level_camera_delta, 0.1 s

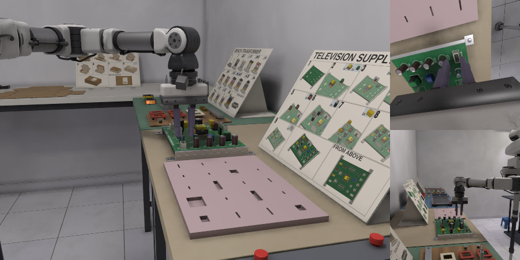R -27 213 806, 1 100 -1, -98 0 -21, 22. Base. Camera 279, 0 25 97, 100 0 0

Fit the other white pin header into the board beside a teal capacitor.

R516454510501500501535 B500500500
